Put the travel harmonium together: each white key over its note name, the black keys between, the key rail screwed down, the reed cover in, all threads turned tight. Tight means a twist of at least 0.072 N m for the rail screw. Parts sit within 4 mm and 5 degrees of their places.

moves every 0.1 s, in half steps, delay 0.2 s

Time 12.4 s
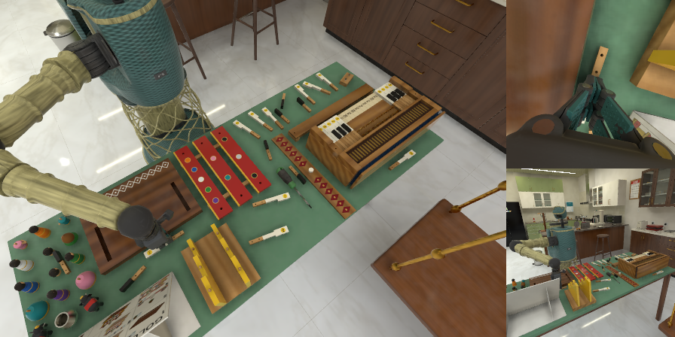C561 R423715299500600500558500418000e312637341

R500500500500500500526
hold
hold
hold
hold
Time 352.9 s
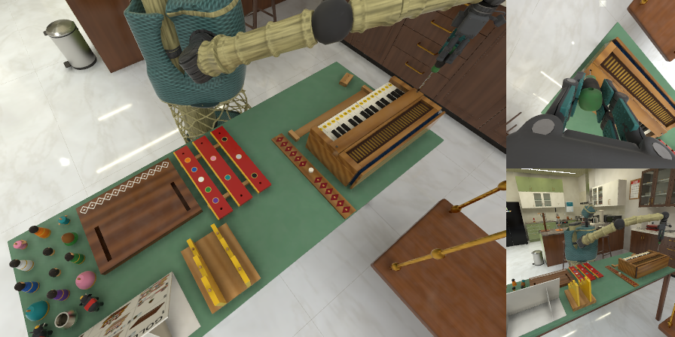C561 R673642448500600501444501417030e556601427

R496502498500604500500
R494502499500604500500
R496502500498604501500
R497502502499604503500e497484521
R497502502499604503500
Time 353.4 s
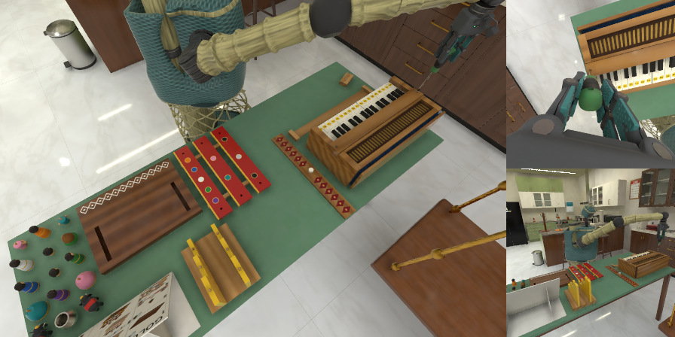C561 R672642448501600501400501502030e554597428

R495502503498602501500
R497502502498572501500
R498502501499530503500
hold
hold
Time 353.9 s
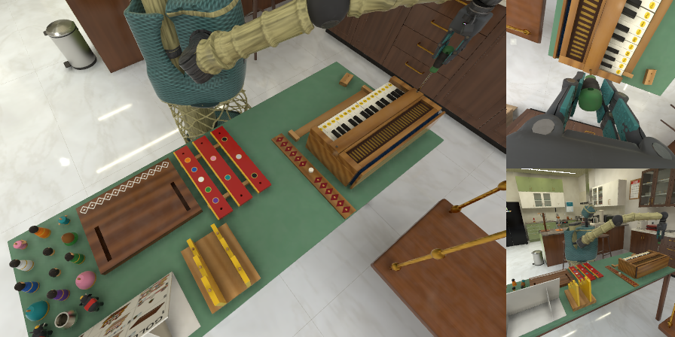C561 R671642448501600500439500579030e552593432

R498494501
R500488500498490501500
R502488499500454500500
R502494499500414500500
R502498496500398500500
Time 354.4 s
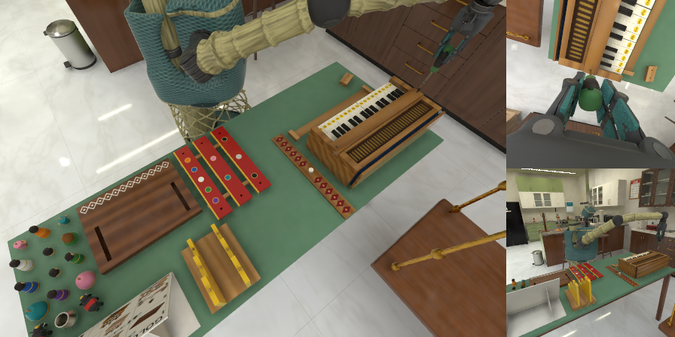C561 R671641448500600500439500579030e552593432

R504500500500398500500
R506498501500400500500
R506498501500400500500
R503500501500398500500
R503500501500398500500e505510497
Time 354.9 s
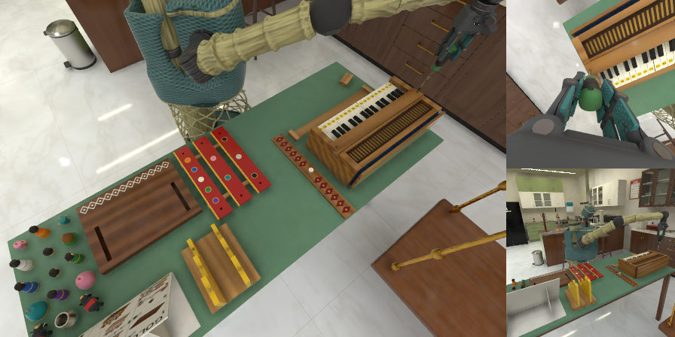C561 R672641448500600500400500502030e554597430

R502498503502398499500
R501500506500398500500
R500500504500400500500
R501500506500400500500
R501498506500398500500
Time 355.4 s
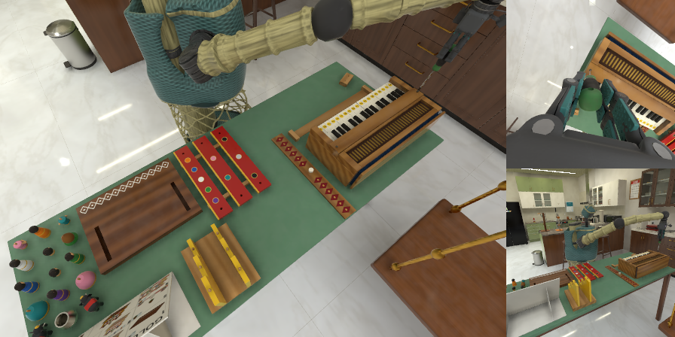C561 R673641448500600500442500418030e556601428

R499500506500398500500
R498500504500396500500
R496498505500394500500
R496498505501394502500e500506496
R497498502501394502500
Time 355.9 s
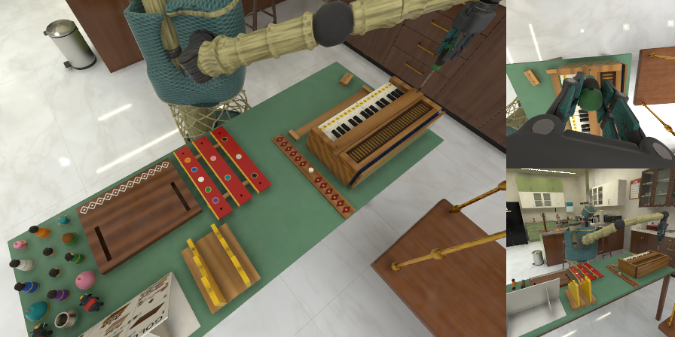C561 R673641450500600500535500406030e557604426

R497498502500394500500
R496500500500394500500
R494500501500396500500
R494500501501398502500
R494500499501398502500
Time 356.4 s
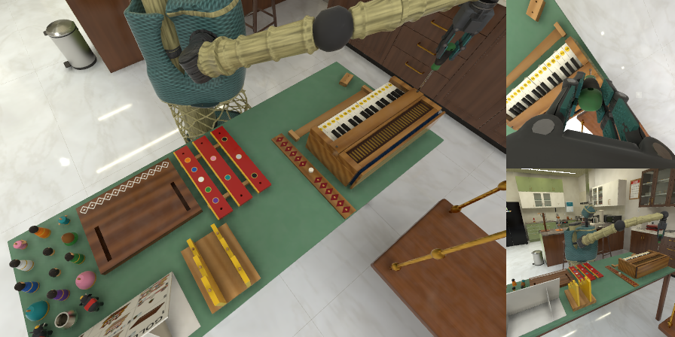C561 R672641450500600500598500481030e557606423

R496498498502398499500
R498498497500408500500
R497500499500446500500
R499502503500482500500
hold
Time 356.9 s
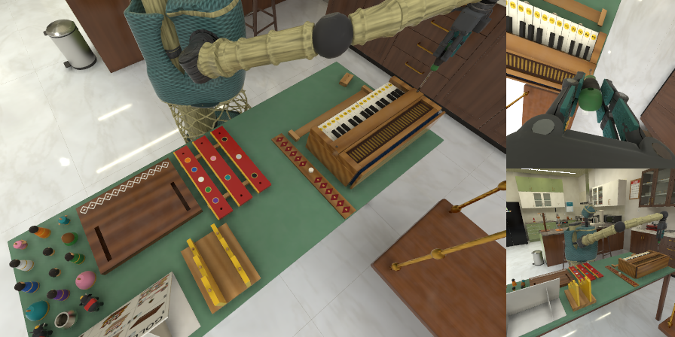C561 R671640449500600500573500568030e557609420

hold
R502498503
hold
R501506502
R500514500
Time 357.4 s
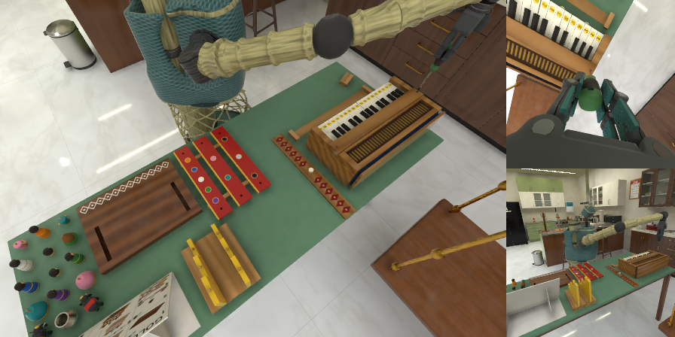C561 R671641450500600500567500574030e557609420

R500512500500506500500
R501504502500520500500e495490503
R502504503500554500500e492474514
R503504505500586500500
R505504504498602501500
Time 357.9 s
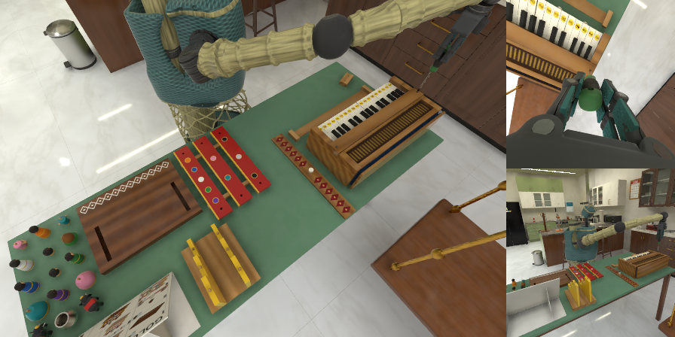C561 R671642450500600500572500569030e557609420

R506504501500606500500
R504504500500606500500
R504504500500606500500e499488513
R504504500500606500500
R504504500498606501500
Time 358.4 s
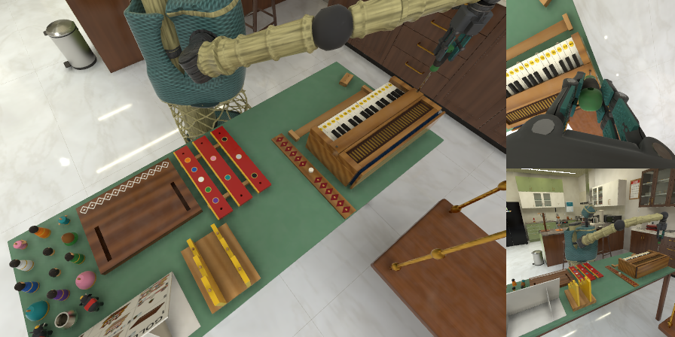C561 R672642450500600500599500484030e556605424

R504504500500604500500
R503504498501598502500
R502504499500594500500
R502504499500596500500
R501504497500602500500
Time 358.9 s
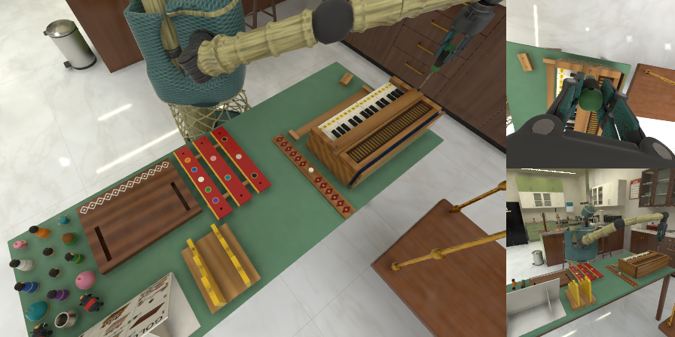C561 R674642450500600500542500409030e556602428

R501504497503606501500
R499504498502606499500
R499504498500606500500
R499504498502606499500
R499504498502604499500
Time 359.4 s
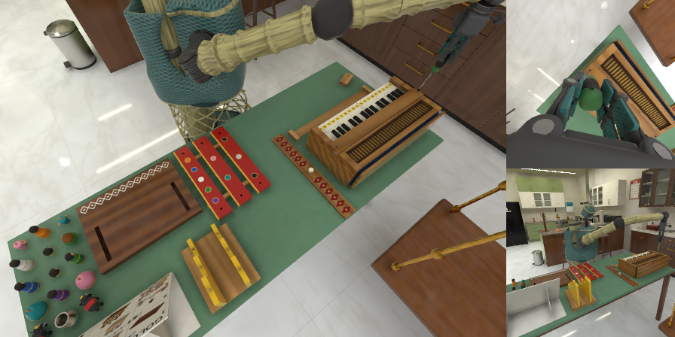C561 R673642449500600499449500414030e556600429

R497504499502604499500
R497504499502606499500
R498504501500606500500e491484513
R497504502500606500500
R497504502499606498500
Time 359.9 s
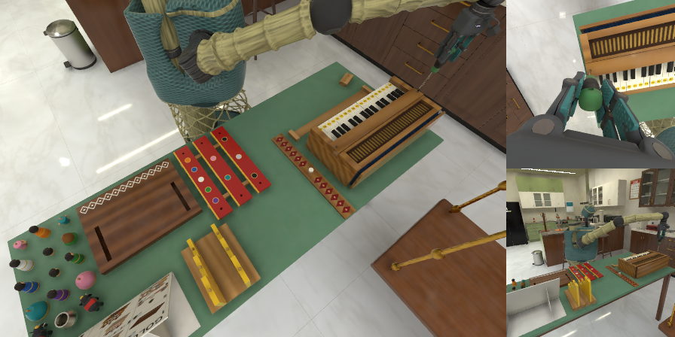C561 R673642448500600500400500496030e554596431

R497504502500606500500
R498504501500582500500
R499504503498538501500
hold
R500504500
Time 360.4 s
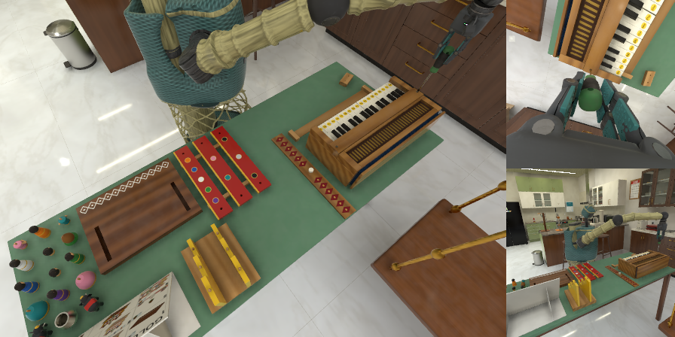C561 R672642448500600501438500578030e552592434

hold
R500500500
R500492500
R500488500500476500500e504510491
R502490499500436500500e505516482
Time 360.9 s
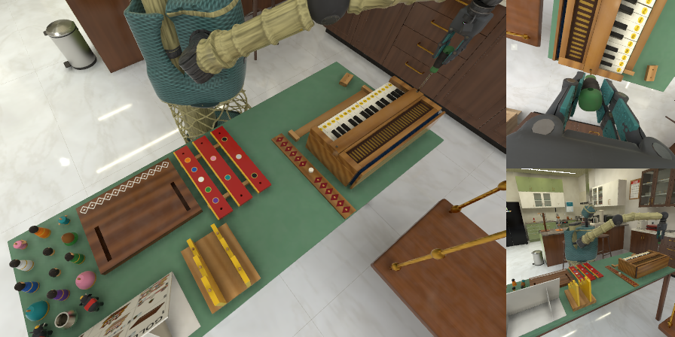C561 R672642448500600500441500581030e552592434

R503496498500408500500e507518484
R504500500500400500500
R503500501500398500500
R503498501500398500500
R504500502500400500500
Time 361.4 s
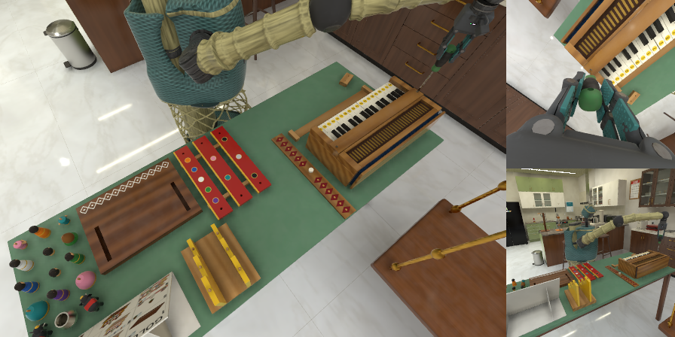C561 R672641448500600500405500532030e554596431

R504500502500400500500
R504498502502398499500
R502498503502398499500
R502500503500398500500
R501500506500400500500e504504502
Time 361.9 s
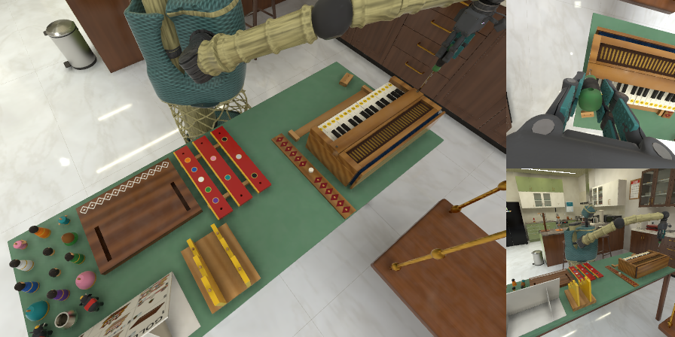C561 R673641448500600500420500440030e556600429

R501498506500402500500
R499498506500406500500
R498500504500404500500
R498500504500398500500e499504494
R496498505500394500500
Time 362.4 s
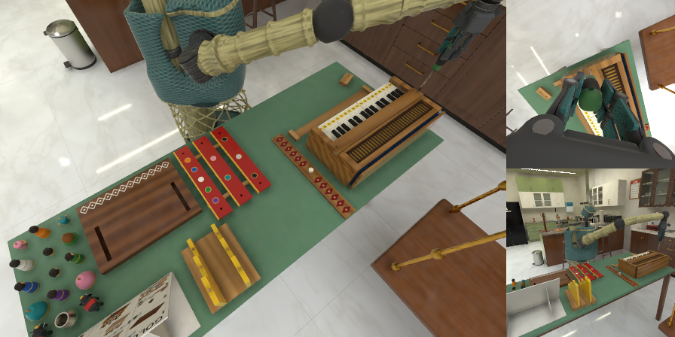C561 R674641450500600500502500400030e557603428

R496498505500394500500
R497500502500394500500
R497500502501394502500
R494498501501394502500
R496500500500396500500
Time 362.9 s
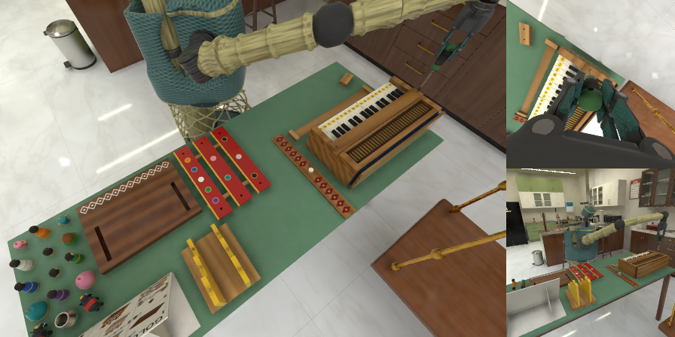C561 R673641450500600500585500447030e557604426

R496500500502398499500
R496500500500398500500
R496498498500400500500e499502494
R496498498500416500500
R497498499500454500500
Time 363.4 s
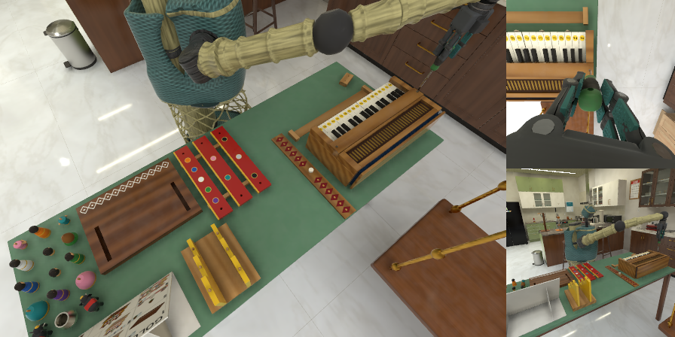C561 R672641450500600500591500542030e557607422

hold
hold
R500498500500500500500
R500498500
hold
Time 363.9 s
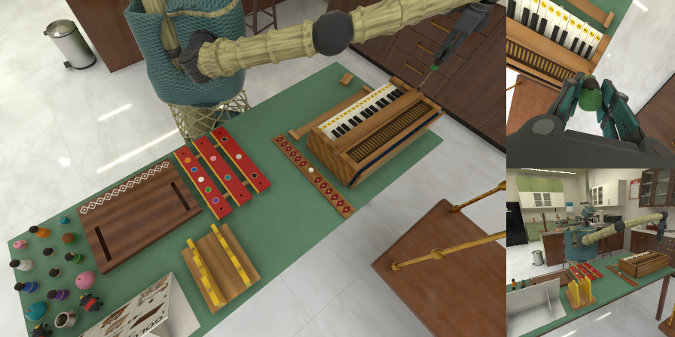C561 R672641450500600500567500574030e557607421

R500502500
R500510500
R499514498500502500500
R500512500500508500500
R503512501498528501500e497492507
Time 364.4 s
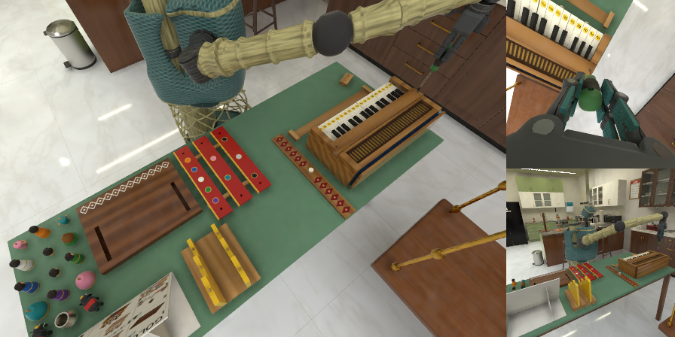C561 R672642450500600500567500574030e557608421

R504512502498564501500e499480517
R505512504498594501500e497484518
R506512501498604501500e501490516
R506512501499606503500
R506512501498606501500
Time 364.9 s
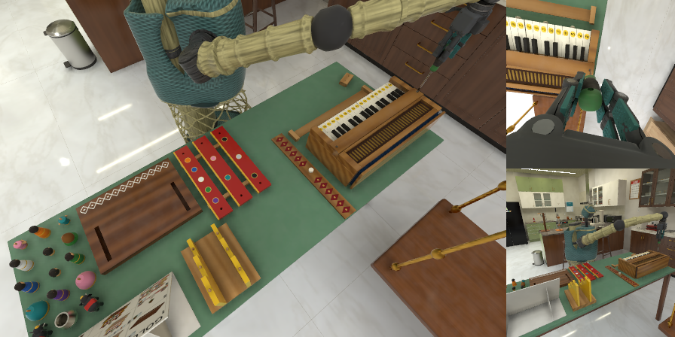C561 R672642450501600500593499538030e556604423

R506512501498606501500
R504512500500602500500
R506512499501598502500
R504512500501596502500
R504512500500600500500
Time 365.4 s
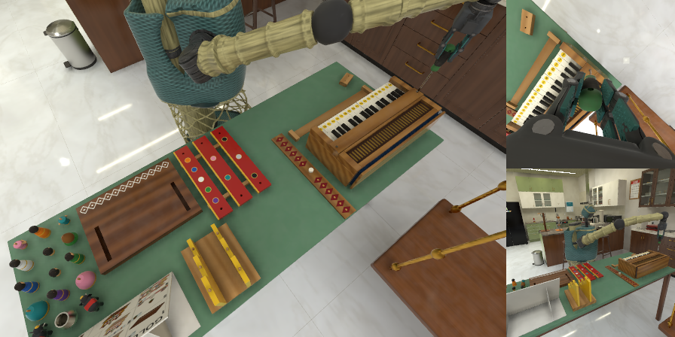C561 R673642450500600500583500444030e556602427

R504512500500604500500
R503512498500606500500
R503512498500606500500
R501512497500606500500
R501512497502606499500
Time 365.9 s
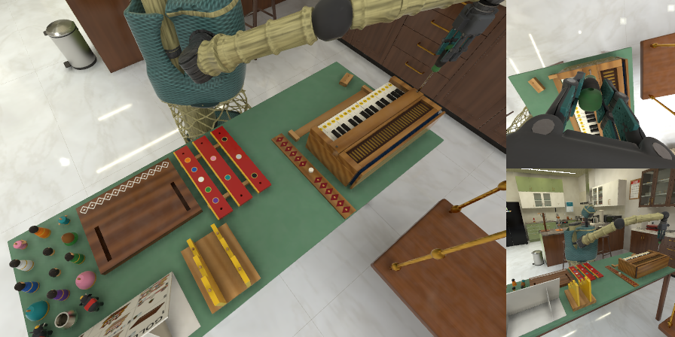C561 R674642449500600500501500400030e556601430

R501512497500606500500
R502512499499606498500
R500512500499606498500e491480508
R500512500499606498500e489478509
R500512500499606498500e490480506
